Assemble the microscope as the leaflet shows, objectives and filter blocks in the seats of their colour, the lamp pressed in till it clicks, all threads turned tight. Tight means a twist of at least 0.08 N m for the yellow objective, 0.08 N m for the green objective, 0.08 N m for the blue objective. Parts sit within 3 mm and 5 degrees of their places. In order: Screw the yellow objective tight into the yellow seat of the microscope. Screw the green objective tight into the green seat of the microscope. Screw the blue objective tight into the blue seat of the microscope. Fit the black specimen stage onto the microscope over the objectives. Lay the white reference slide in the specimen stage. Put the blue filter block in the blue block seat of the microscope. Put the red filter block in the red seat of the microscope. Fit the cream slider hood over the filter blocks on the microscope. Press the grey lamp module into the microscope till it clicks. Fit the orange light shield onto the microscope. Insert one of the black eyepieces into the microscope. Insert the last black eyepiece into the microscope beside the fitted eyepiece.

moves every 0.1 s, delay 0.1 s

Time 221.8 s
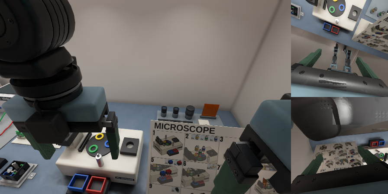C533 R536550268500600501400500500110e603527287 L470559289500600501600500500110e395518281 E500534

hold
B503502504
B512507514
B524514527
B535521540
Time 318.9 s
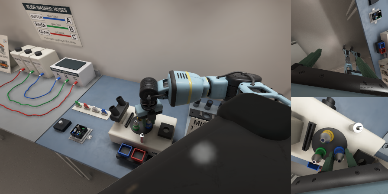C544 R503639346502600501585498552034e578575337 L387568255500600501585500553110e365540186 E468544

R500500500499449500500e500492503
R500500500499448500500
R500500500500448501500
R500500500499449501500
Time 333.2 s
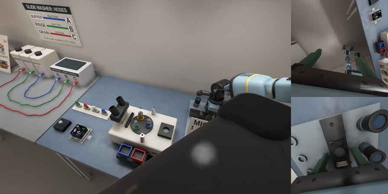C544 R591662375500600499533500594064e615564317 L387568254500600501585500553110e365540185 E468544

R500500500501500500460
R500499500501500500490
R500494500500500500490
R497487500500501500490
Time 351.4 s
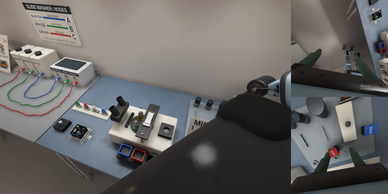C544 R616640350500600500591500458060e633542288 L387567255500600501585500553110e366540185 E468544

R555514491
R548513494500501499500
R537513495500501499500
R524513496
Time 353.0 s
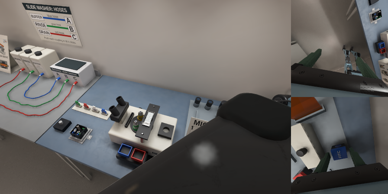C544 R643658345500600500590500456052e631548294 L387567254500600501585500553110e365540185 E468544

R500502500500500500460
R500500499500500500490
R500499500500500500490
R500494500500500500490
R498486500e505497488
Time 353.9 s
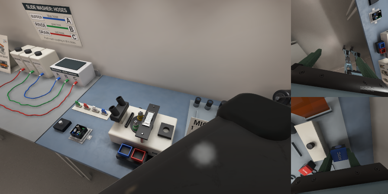C544 R639647347501600500594499465043e634543286 L387567254500600501585500553110e365540185 E468544

R461478510500476501500
R459481510500473500500
R455483511500472500500
R451483512500471501500
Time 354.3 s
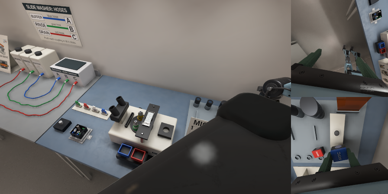C544 R621637351501600500600499501043e633541287 L387568255500600501585500553110e365540186 E468544

R446484512500471501500
R443484512500471500500
R441485509500472500500e492512521
R441486505500472500500
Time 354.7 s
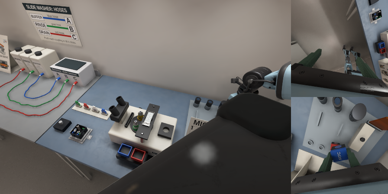C544 R598630356500600500590499544043e631544295 L387567255500600501585500553110e365540186 E468544

R440486501500472501500
R440486498500473501500
R443489494499473500500
R446490492500472500500
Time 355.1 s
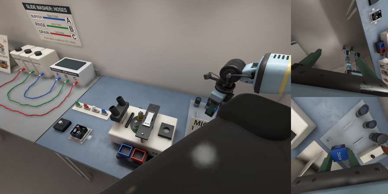C544 R575624356500600501568500573043e627548303 L387567254500600501585500553110e365540185 E468544

R449491490500472500500
R450491487500471500500
R449492485500471501500
R448492483500472501500e471509529
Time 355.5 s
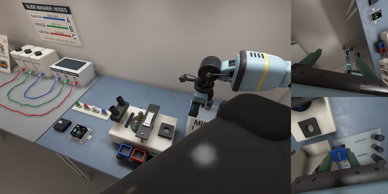C544 R550620351501600501526499596043e616554317 L387567254500600501585500553110e365540185 E468544

R448493481500472500500
R447493479500471500500
R447494476499471500500
R446493476500472500500
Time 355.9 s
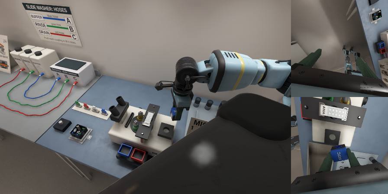C544 R527617343500600501483500599043e600559331 L387567254500600501585500553110e365540185 E468544

R446493475500472500500
R447494475500471501500e447505523
R450496477499471501500e448503518
R454499479500472500500e449504513
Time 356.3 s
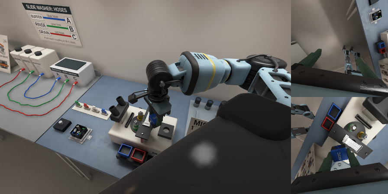C544 R504614332500600501443500582043e577562341 L387567254500600501585500553110e366540185 E468544

R459502481500472500500e454505509
R463508482500472501500e458506505
R464517483500477501500
R465526484500483501500
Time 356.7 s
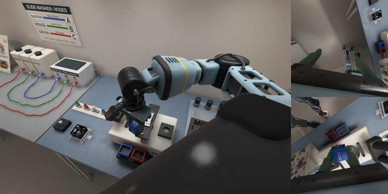C544 R486617324500600501415500552043e558565343 L387567254500600500585500553110e366540185 E468544

R476539488500488500500
R488544494500491500500
R497538498500493501500
R500528500500496501500
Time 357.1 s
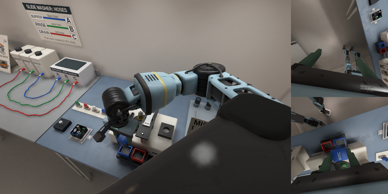C544 R477631320501600500407500538043e550572342 L387568254500600501585500553110e366540186 E468544

R501518500500498500500
R500511500
R500506500
R500504500
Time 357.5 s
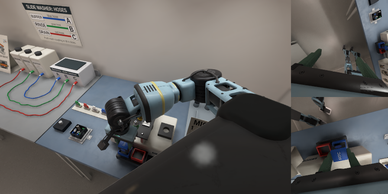C544 R477640320500600500406500533043e550576340 L387567254500600501585500553110e365540185 E468544

hold
hold
hold
R500501500
R499503500
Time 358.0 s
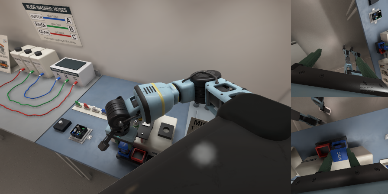C544 R477641320500600500406500534043e550576340 L387567254500600501585500553110e365540185 E468544

R499505500
R499505499
R499505499
R500505500
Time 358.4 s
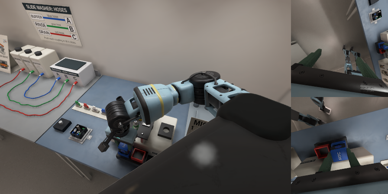C544 R476644319500600500406500534043e550577340 L387567254500600501585500553110e365540185 E468544

R500505500
R500504500
R500504500
R500505500
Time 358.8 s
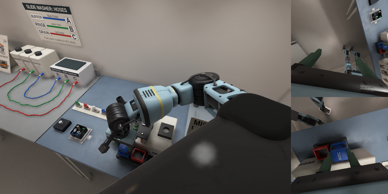C544 R476646319500600500406500534043e549578339 L387567254500600501585500553110e365540185 E468544

R500505500
R500504500
R500504500
R500505500
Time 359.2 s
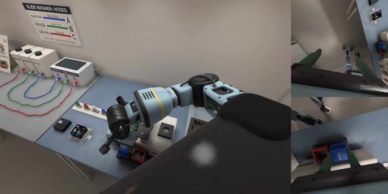C544 R476648319500600500406500534043e549579339 L387567254500600501585500553110e365540185 E468544

R500505500
R500504500
hold
hold
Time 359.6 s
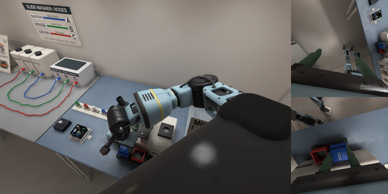C544 R476649320500600500406500534043e549580339 L387567254500600501585500553110e365540186 E468544

R500501500500500500510
R500501500500500500509
hold
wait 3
Re499496501
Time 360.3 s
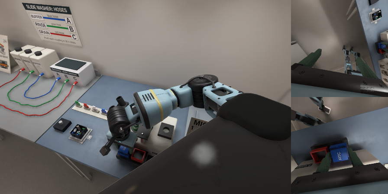C544 R476649319500600501406500534052e549580339 L387567254500600501585500553110e365540185 E468544

Re497489504
Re495483506
Re493481506
Re494482505
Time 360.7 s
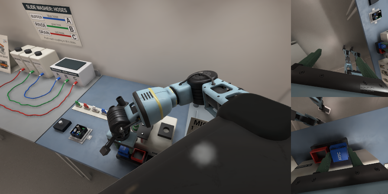C544 R476649320500600501406500534052e548576340 L387567254500600501585500553110e365540185 E468544

R500500500
hold
hold
R500491500
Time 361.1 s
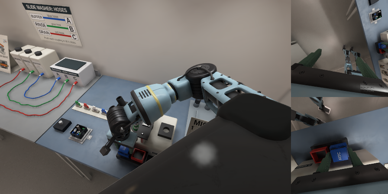C544 R476649319500600501406500534052e546572341 L387567254500600501585500553110e365540185 E468544

R500479500500501500500
R500466501500506500500
R503459502500511500500
R515455510500514500500
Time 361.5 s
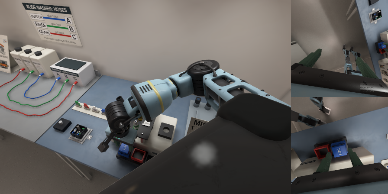C544 R476639320500600501408500539052e549566343 L387567254500600501585500553110e365540185 E468544

R527458517500518499508e532474505
R531471520500523499500
R529485519500527499500
R531494520500529500500
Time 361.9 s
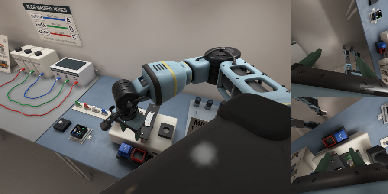C544 R487623326500600501424500565060e563558344 L387567254500600501585500553110e365540185 E468544

R534496522500529500500
R539500524500529500500
R542503526500530499500
R545504528500530499500
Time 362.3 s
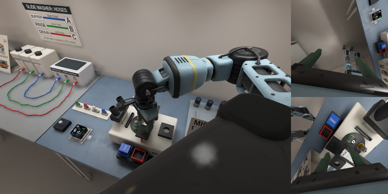C544 R503622336500600501459499591060e581557340 L387567254500600501585500553110e365540185 E468544

R546505529500529500500e543495482
R546506527500529500500e539494481
R545506525500529500500
R544507522500529499500
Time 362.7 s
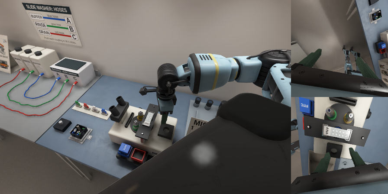C544 R520624347500600500497500600060e595556334 L387567254500600501585500553110e365540185 E468544

R543506519500529499500
R542507516500529499500
R542508514501529500500
R547510512501529500500
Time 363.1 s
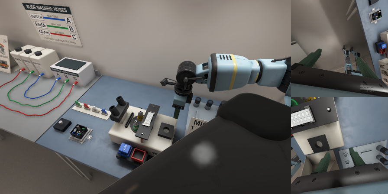C544 R542628356501600500545500589060e610555323 L387567254500600501585500553110e365540185 E468544

R554512509500529500500
R556514503500530500500
R555515498500530500500
R552516492500529499500
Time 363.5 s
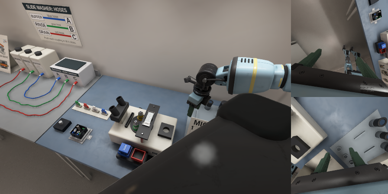C544 R565633359500600500580500561060e622552311 L387567254500600501585500553110e365540185 E468544

R548517488500529499500
R544516487500529500500
R540515488500528500500e514496476
R535515489500526500500
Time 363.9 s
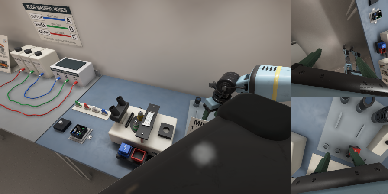C544 R585640354501600499598500521060e629549300 L387567254500600501585500553110e365540185 E468544

R529515491501521500500
R525516491500514499500
R520516493500507500500
R511514497
